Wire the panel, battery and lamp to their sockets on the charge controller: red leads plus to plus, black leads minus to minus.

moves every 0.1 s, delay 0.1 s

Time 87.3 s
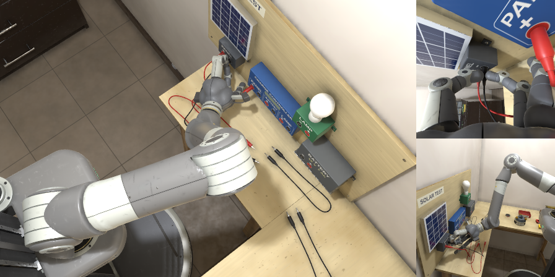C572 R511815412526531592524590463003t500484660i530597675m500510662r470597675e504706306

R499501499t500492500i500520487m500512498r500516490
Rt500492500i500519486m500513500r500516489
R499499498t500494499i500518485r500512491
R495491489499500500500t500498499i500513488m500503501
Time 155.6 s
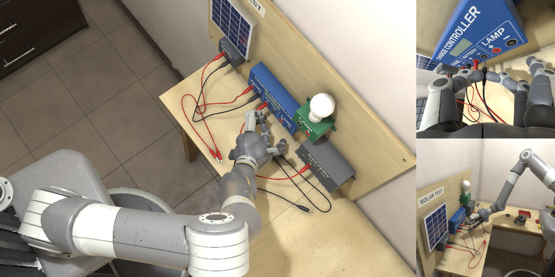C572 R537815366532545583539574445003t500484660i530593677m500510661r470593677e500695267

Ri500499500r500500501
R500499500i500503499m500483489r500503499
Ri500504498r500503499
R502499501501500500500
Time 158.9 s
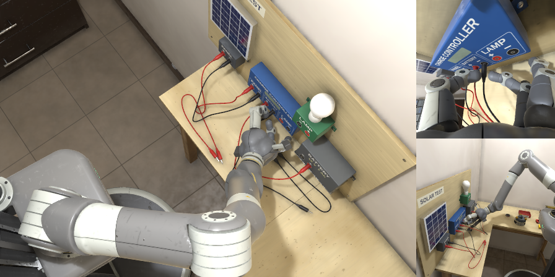C572 R540815368532544584540574446014t500479659i530602673m500516661r470603673e501697268

R496504502t500502499i500515489r500512491
R497503502i500511492r500511492
R498502501i500506495m500500499r500511492e501502498
Re500501498
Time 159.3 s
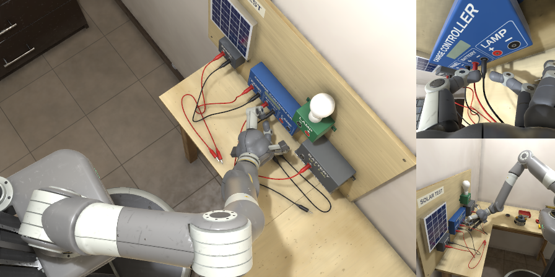C572 R538817369532544584540574446015t500480658i530622659m500518661r470619661e501698269

Rr500503497
Ri500501499
Rt500504500m500496500
Rt500505500m500495500r500503497
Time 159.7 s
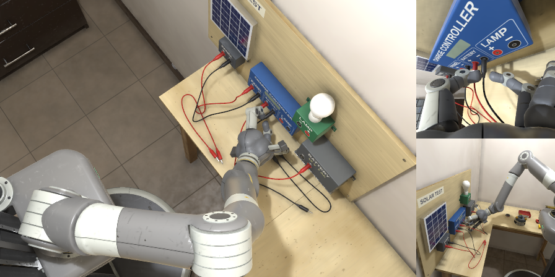C572 R538817369532544584540574446014t500480658i530624657m500517660r470621660e501698268

hold
Rt500499500m500495500
Rm500495500
Rm500495500
Rt500502499m500498499
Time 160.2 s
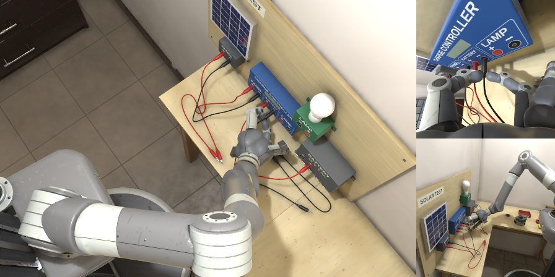C572 R538817369532544584540574446005t500482658i530624657m500510660r470621661e501698268

Rt500510495i500495504m500489493r500501499
Rt500518490i500493506m500478484r500498502
Rt500523486i500492506m500470476r500495504
Rt500523485i500492506r500493505
Ri500492506m500468475r500493505
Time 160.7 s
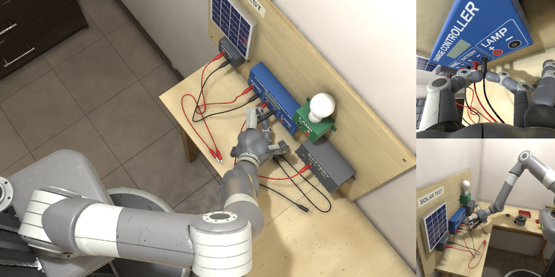C572 R538817369532544584540574446003t500483659i530619661m500509660r470618663e501698268

Rt500523484i500492505r500492505
Ri500492505r500492505
Ri500492505m500467474r500492505
R502500502i500492505r500492504
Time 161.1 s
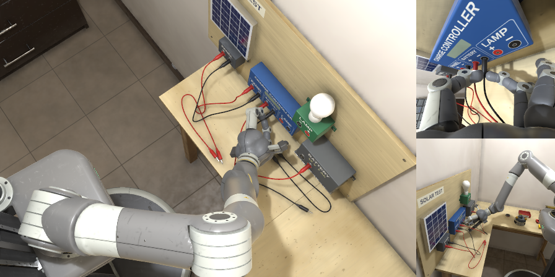C572 R538817369532544584540574446003t500484659i530608669m500510661r470608670e501698268

R503500503i500492505r500494503
R505500504i500493504r500495502
R506501505r500495502
R507501505
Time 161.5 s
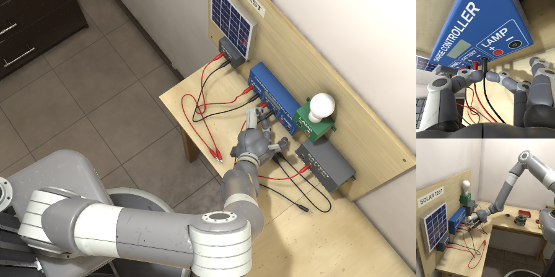C572 R538817369532544584540574446003t500484659i530599675m500510661r470600674e501698268

R508500505
R508500506
R509500506
hold
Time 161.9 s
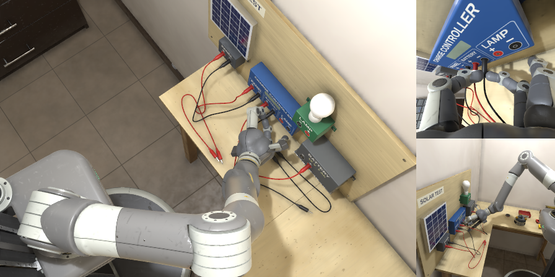C572 R539817369531544584540574446003t500484659i530597676m500510661r470596676e502698269

hold
R504501502t500521486i500502498m500470477r500502499
R500501499t500510493i500513492m500485489r500513493
R499501498t500498497i500519489m500504497r500520488
Rt500493499i500521487m500512499r500521486
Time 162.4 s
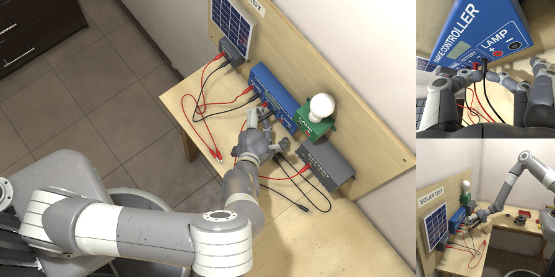C572 R539817369532544584540574446003t500483659i530604671m500510661r470603672e502698269

R499501499t500492499i500515489m500514500r500518487
R498499498499500500500i500507494m500509501r500511492
R493490492498500499500t500498500i500505496e492486494
R487478484498501499500i500503497
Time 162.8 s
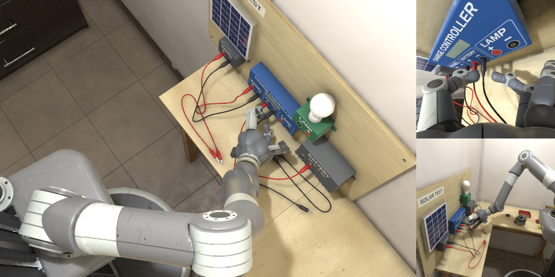C572 R538817368532545583540573445022t500476657i530622659m500522660r470625657e501698269

R481466479498502499500m500500501
R479460478497501499500i500502498
R484463473492500501500i500504496
R492470467488499502500m500499500e453451497
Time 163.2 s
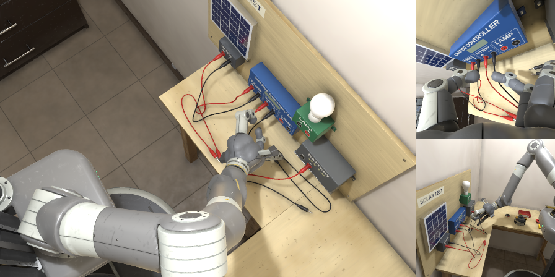C572 R531804360534548581540571441022t500476657i530622660m500522660r470625657e490681266

R502485465485498502500
R511499466482498503500
R516506469481500503500
R518507471481502502500
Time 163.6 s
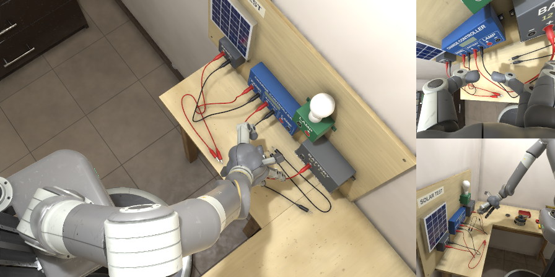C572 R531797343531568566538555426022t500476658i530622659m500521660r470625657e473664267

R517508473481503501500
R517509475481504500500
R516509477481506499500
R515508478481507498500
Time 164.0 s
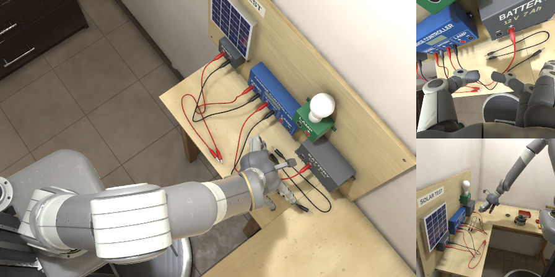C572 R538801330532584544533533412021t500476658i530622659m500521660r470625657e469660274

R517508478482508496500
R518509478483509494500
R518512477485509492500e512508502
R518513476486508491500e519513492
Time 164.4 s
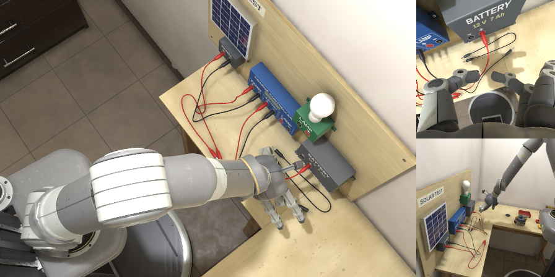C572 R544805321540590520524511404021t500476658i530622659m500521660r470625657e469659285

R522516475489508488500e526520481
R524519472492508486500e531528474
R526523471496506483500
R527527472498505481500
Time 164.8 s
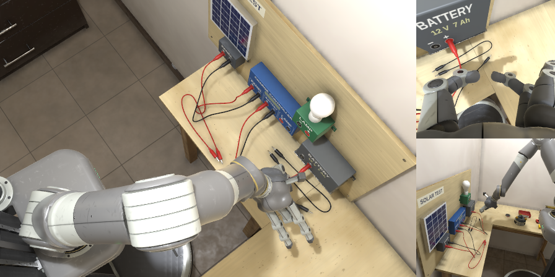C572 R555813307557582498511490401021t500476658i530622659m500521660r470625657e479667278

R525535477500504482500e541551479
R521544483500503484500e541554500
R514546498499502488500e537552522
R507543515498502494500e530546530
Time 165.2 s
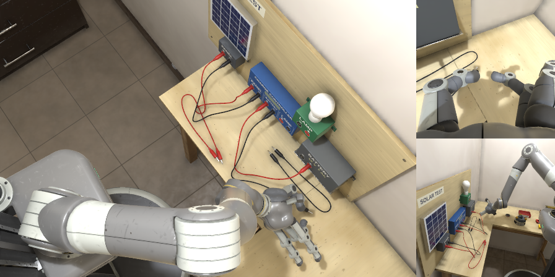C572 R565829297575566493503487401021t500476658i530622659m500521660r470625657e496688270

R503530523498502497500e520534528
R502515523498501498500
R501505517498501499500
hold
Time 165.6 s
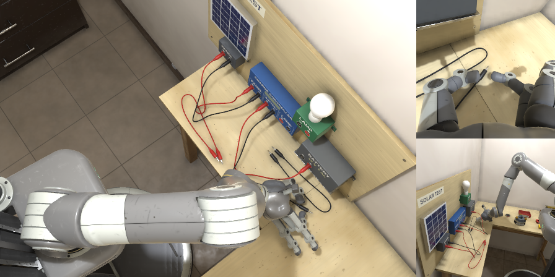C572 R567839306578562490500484401021t500476658i530622659m500521660r470625657e505702281

hold
hold
hold
hold
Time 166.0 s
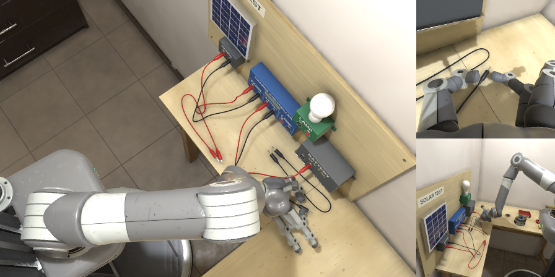C572 R567839307578562489500483401021t500476658i530622659m500521660r470625657e505703283

hold
R500502500
R501504500501500500500
R501505500
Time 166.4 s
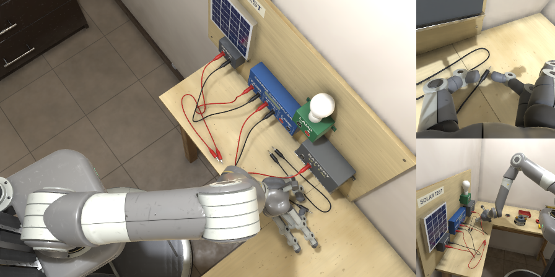C572 R567840307577562489500484401021t500476658i530622659m500521660r470625657e505703283

R501506499
R502505499
R502505500
R501505499
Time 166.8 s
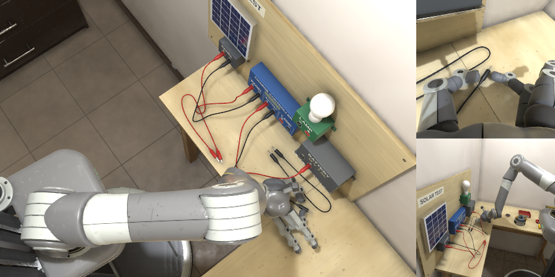C572 R568842307578562490500484401021t500476658i530622659m500521660r470625657e506705283

R501505499
R502505499
R502505499
R501504500
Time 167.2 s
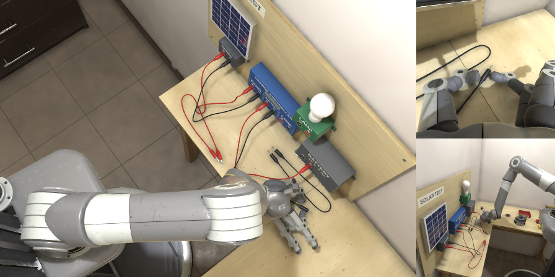C572 R568844307577562490500484401021t500476658i530622659m500521660r470625657e507707283

R501502500
hold
hold
hold
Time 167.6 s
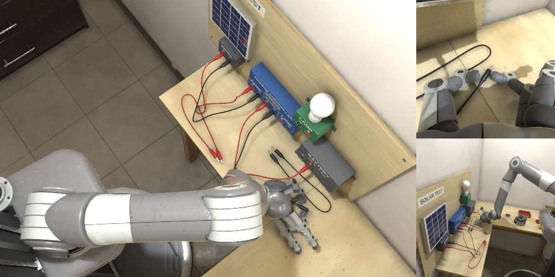C572 R569845307578562490500485401021t500477657i530622659m500521660r470625657e507708283

R500503499500504500500t500502501i500503497m500497500
R501504498500509500500t500504501m500495500
R501504498499512500500m500495500
R501504498499512500500t500504501i500503497m500495500
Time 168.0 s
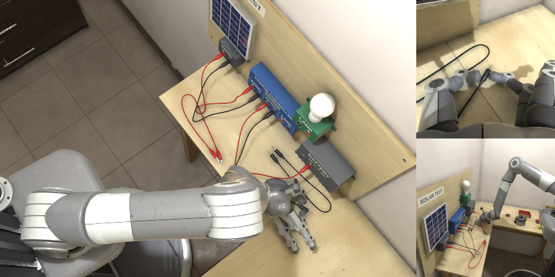C572 R569845306577562484492485401015t500479658i530621660m500518660r470625657e508709284

R501504499499512500500t500504501m500495500
R501504498499511500500t500504500m500495500
R501503498498507500500m500498500
R500503498t500502499m500494497
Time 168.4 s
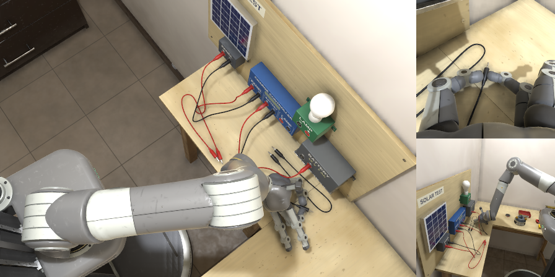C572 R569845306573563473477486404006t500483658i530621661m500513661r470625657e508710290

R500503498499502500500t500510494i500501499m500481488r500497503
Rt500517489i500497502m500471479r500493506
R501499498t500520487i500494505m500469476r500491508
R501496497i500493505e499497497
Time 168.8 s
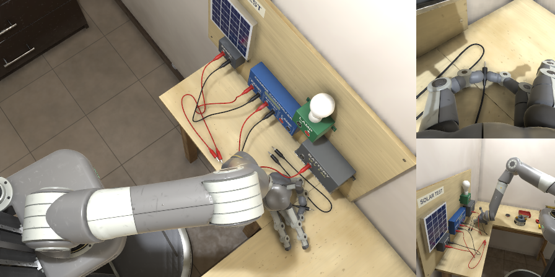C572 R569845306573562471475485404004t500484658i530616664m500511660r470622660e508710291

R501492497t500521486i500495503m500469476r500491507e498494495
R500490497i500496503r500492506
R499490497t500519487i500493504m500470478r500494504
R499491497t500516489i500492505m500474482r500495503
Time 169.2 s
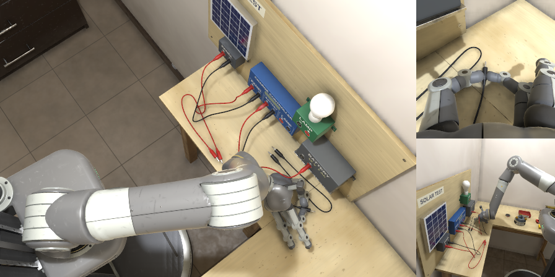C572 R569842305573562471475485404003t500484658i530610669m500511660r470610669e507708290

Rt500513492i500493504m500479486r500495503
R500498500t500510494i500493504m500484490r500494503
Ri500496502
hold
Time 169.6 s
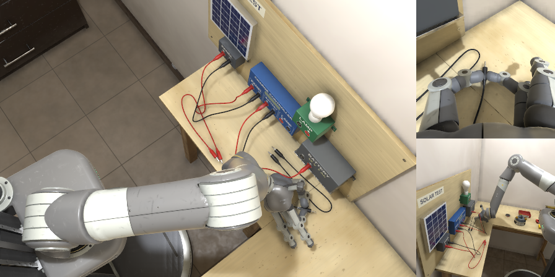C572 R569840304573562471475485404003t500484658i530600675m500511661r470603673e506705289

Rr500497501
hold
Ri500499500r500496501
R499499498r500496502
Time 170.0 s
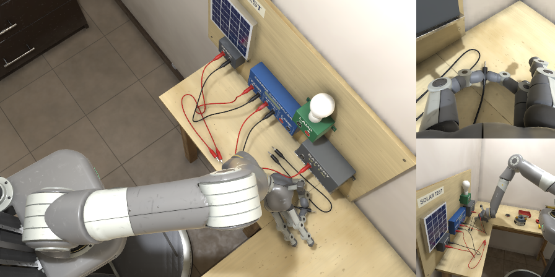C572 R569840304573562471475485404003t500484658i530599675m500511661r470599675e506705289

R494492489499499500500
R489481481498498500500i500498501r500498501
R485468479497496499500
R483459482495495499500e481463488
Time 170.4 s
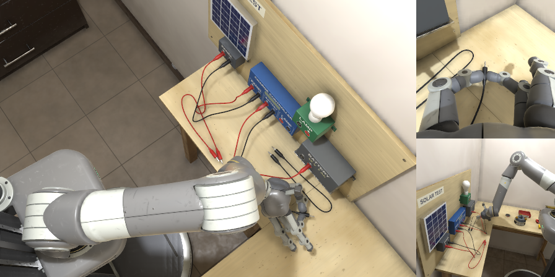C572 R565834299574561471477483404003t500484658i530597676m500511661r470595676e504701287

R483459491491492498500t500511493i500499500m500482488
R484465500488489497500t500513492m500479486
R487477509487487497500t500515490i500499500m500476483
R489486514486487497500t500517489m500473481
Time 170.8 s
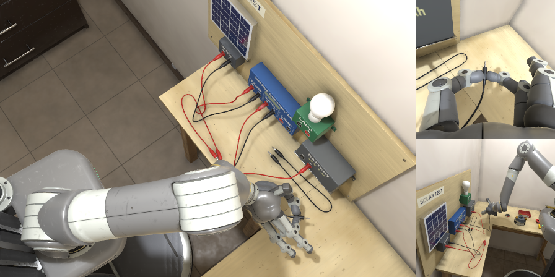C572 R559819296578556473488472405003t500484658i530595676m500511661r470595676e496686285

R490492516486487497500t500519487m500471478
R489494519487487497500t500521486m500468475
R486491524487487497500t500521485e499501518
R483486528487487497500e495496519
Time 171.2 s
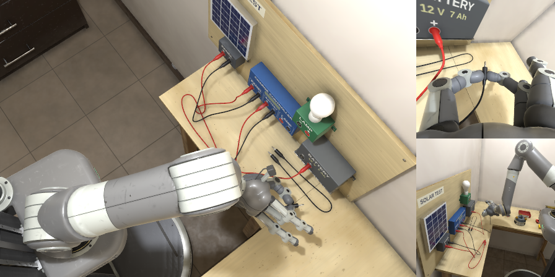C572 R554814303585548480505453412003t500484658i530595676m500511661r470595676e495685293

R483482528487487498500m500468474
R484480525487486498500
R486484520487486498500
R490491517488487497500
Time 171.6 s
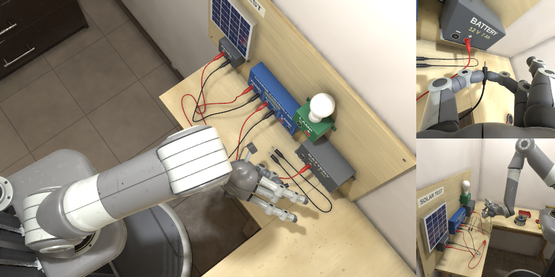C572 R546805316590542490523434428003t500484659i530595676m500511661r470595676e491681301

R496501518487487497500
R503512519488488498500
R514521522491490498500
R521525522494493499500e516528510
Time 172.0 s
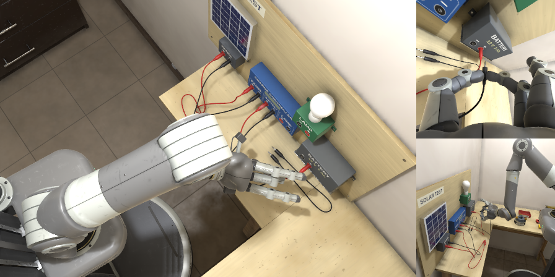C572 R546807325593538500532422447003t500484659i530595676m500511661r470595676e491683307

R520519518496496500500e511520506
R515509512
R508502506500499500500
R503500503
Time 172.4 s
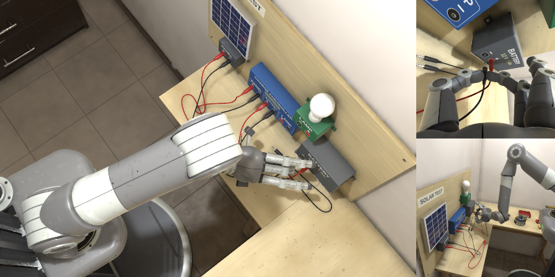C572 R553814331593537503534419453003t500484659i530595676m500511661r470595676e496692310

Rt500517488i500498501m500472479r500498501
Rt500514490i500493503m500477483r500494502
R500500499t500511493m500482488
Rt500510494i500498501m500484489r500498501
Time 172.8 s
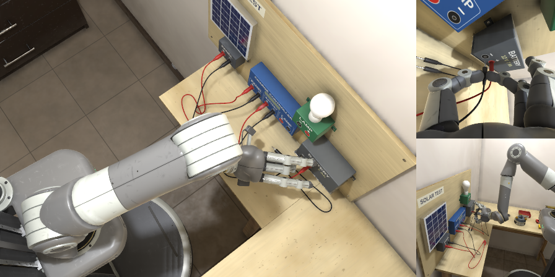C572 R554814332593537504534419453003t500484659i530591678m500511661r470591678e496692310

Ri500502499r500502499
R500500500i500504498r500503499
hold
Ri500503499r500503499
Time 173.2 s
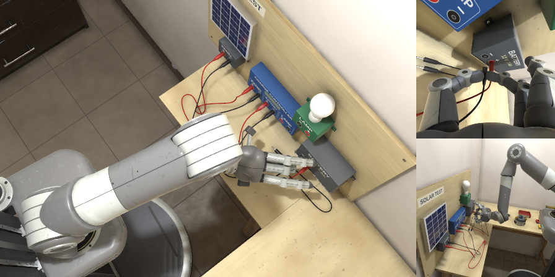C572 R554814332593537504534419453003t500484659i530592677m500511661r470592677e496692310

R501500501
R502499503500500501500
R503499504
R505499504
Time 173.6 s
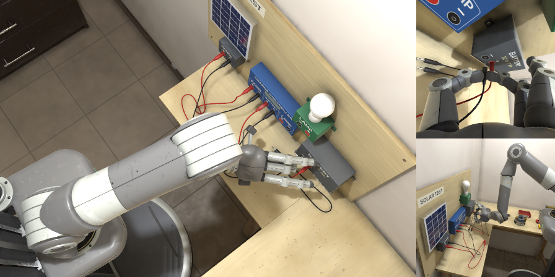C572 R555814333593538504535419453003t500484659i530594677m500511661r470594677e496691310

R505500504
R504500503
R502500502
R502500502
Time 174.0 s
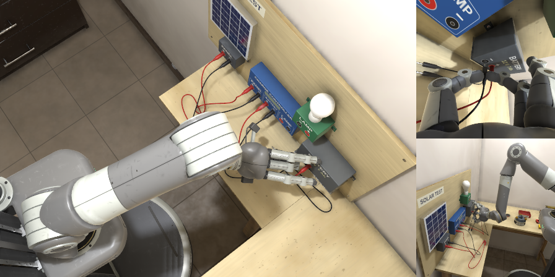C572 R557814334592538504535419453003t500484659i530594677m500511661r470594677e496691311

hold
hold
R500499500
R503499502
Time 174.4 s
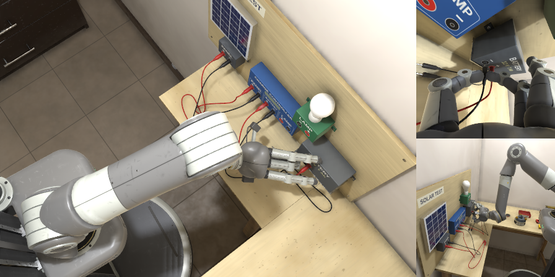C572 R557814335592538504535419453003t500484659i530594677m500511661r470594677e496691311

R506500505
R508500506t500511493m500482488
R508499506t500513491m500479486
R507499505t500516490m500477484
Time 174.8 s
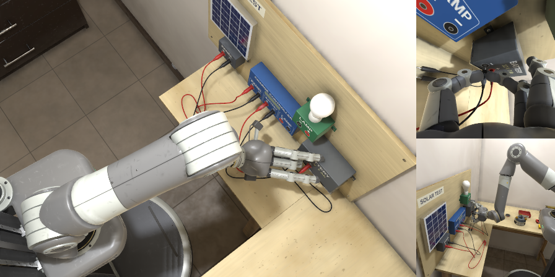C572 R559814336592538504535419453003t500484659i530594677m500510660r470594677e496692311

R506499505t500518488m500474482
R505500504t500520486m500472479
R505500503t500522484m500470477
hold
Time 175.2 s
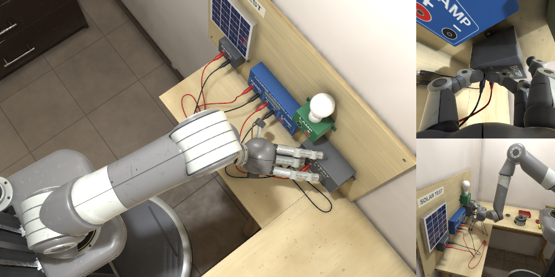C572 R561814337592538504535419453002t500483660i530594677m500509658r470594677e496692312

R503499502t500522483m500472480
hold
hold
hold
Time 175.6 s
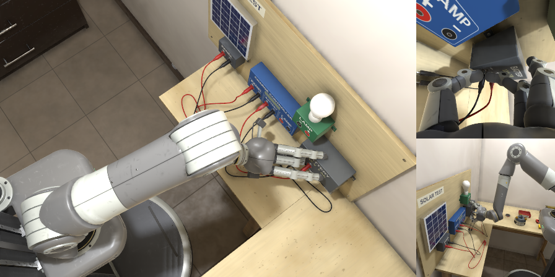C572 R561814337592538504535419453002t500483660i530594677m500509658r470594677e496692312

hold
hold
Rt500523482m500473482
hold
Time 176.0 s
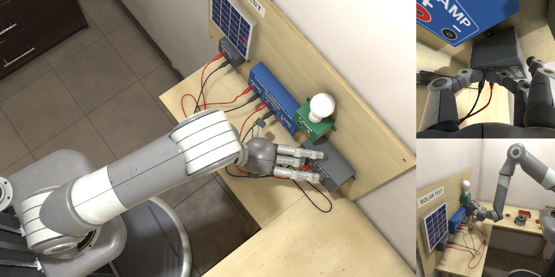C572 R561814337592538504535419453002t500483660i530594677m500509658r470594677e496692312

hold
hold
R502500500t500514490m500484491
R500501498t500501499m500498499
R498501497t500499500m500501500
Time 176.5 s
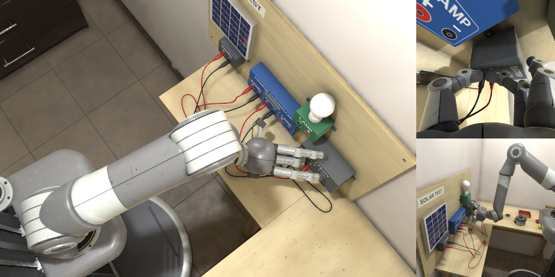C572 R561814337592538504535419453002t500483660i530594677m500509658r470594677e496692312

R496501495t500497500m500502500
R493501493t500495500m500503500
R492501492500500499500t500495500i500507497m500506501r500507497
R494501492t500498499i500517491m500506501r500517491
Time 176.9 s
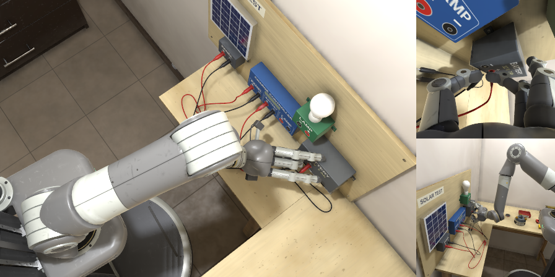C572 R559815335592538504535419453006t500481660i530594677m500510658r470594677e496692311

R497502493i500517490m500505501r500520488
R500503495t500501499i500516490m500503501r500519487
R501503497t500501499i500514490r500514489
Ri500511491r500510493
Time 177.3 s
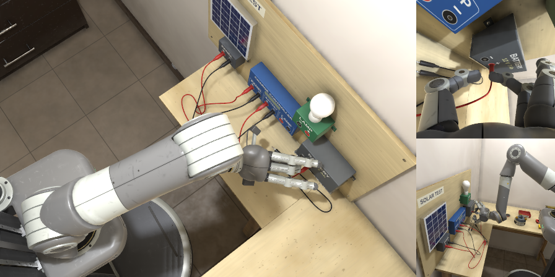C572 R558815332593537504534419453015t500479659i530613667m500517659r470614665e497693311

R501500500t500501499
Ri500505496r500503498
Ri500505496
Rt500504500i500503497m500496500
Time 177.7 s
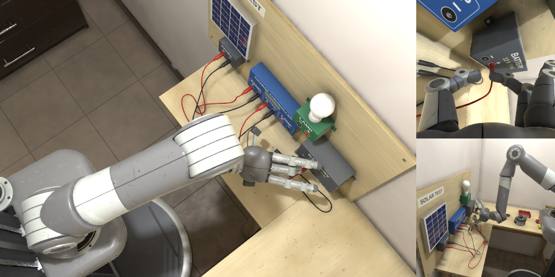C572 R558816332593537504534419453014t500479658i530622660m500517660r470624657e497693311

Rt500505500
Rt500505500m500495500
Rt500504500m500495500
Rt500504500m500495500
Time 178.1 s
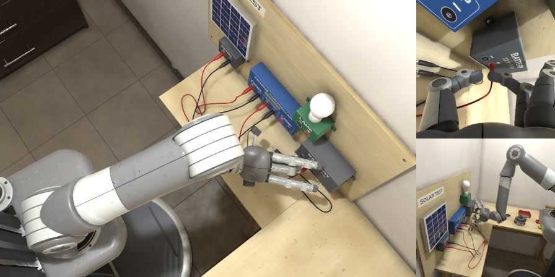C572 R558816332593537504534419453006t500484658i530621660m500513660r470624657e497693311

Rt500504500m500495500
Rt500504500
Rt500504500
Rt500502499i500503497m500496498
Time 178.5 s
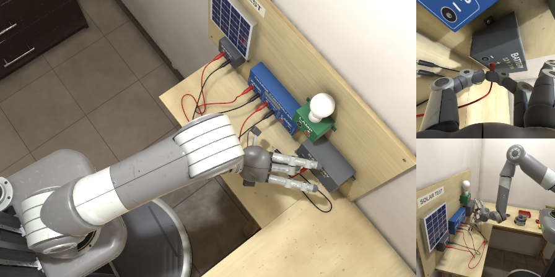C572 R558816332593537504534419453000t500488658i530621660m500509660r470624657e497693311

Ri500499500r500496503
Ri500498501r500495504
R501500501i500499501r500495504
R502500502i500501499r500493506
R503500502r500492506
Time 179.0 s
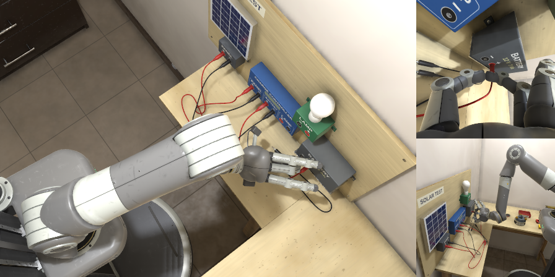C572 R558816332593537504534419453000t500488658i530615665m500508660r470620661e497693311

R504500502r500496503
R504500503i500497502
R503500503t500501499i500496503r500499501
R502499502i500495503r500498501
